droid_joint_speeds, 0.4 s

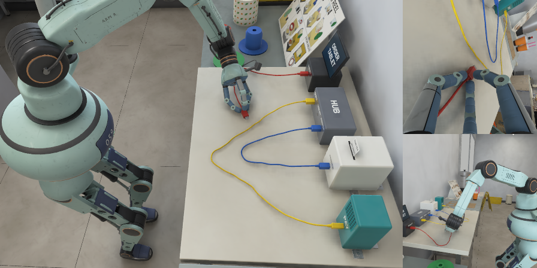R joints -36 64 82 116 -73 33, 492 142 18, 29 -80 -53, -72 -54 43, 14, tips 0 -14 146, 14 8 147, -12 8 147. Torso joints 281. Base. Camera 434 -619 812, -7 63 -78, 100 5 -5

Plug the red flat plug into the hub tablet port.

[0.00, 0.02, -0.01, 0.00, 0.00, 0.01, 1.00, 0.000, 0.012, -0.005, -0.014, -0.008, -0.007, 0.015, -0.008, -0.007, 0.000, 0.000, 0.000, 0.000]
